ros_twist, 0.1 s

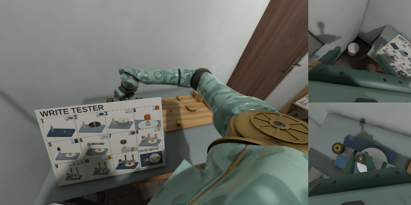R 597 -252 129, 57 3 -82, 6 -100 1, 29. L 320 391 409, 68 -9 -73, -8 -100 5, 110. Base. Head -43 41. Camera 121 -57 501, 56 -52 -65, -68 -73 0

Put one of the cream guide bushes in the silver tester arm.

right_twist: {linear: {x: 0.000, y: 0.002, z: -0.031}, angular: {x: 0.00, y: 0.00, z: 0.00}}
right_gripper: {position: 0.000}
left_twist: {linear: {x: 0.000, y: 0.000, z: 0.000}, angular: {x: 0.00, y: 0.00, z: 0.00}}
left_gripper: {position: 0.110}
cmd_vel: {linear: {x: 0.000, y: 0.000}, angular: {z: 0.00}}
head: {pan: 0.00, tilt: 0.00}
